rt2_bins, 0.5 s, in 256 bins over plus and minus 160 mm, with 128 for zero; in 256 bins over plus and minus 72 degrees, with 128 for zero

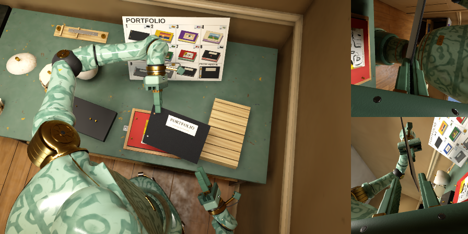R 345 -10 966, 12 93 34, 48 25 -84, 30. L 349 248 1040, -46 -74 -49, -48 -25 84, 3. Base. Camera 212 -58 2019, 17 24 -96, 82 -58 0

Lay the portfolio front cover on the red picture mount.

0 134 157 139 128 127 129 184 128 128 128 128 128 128 254 128 128 128
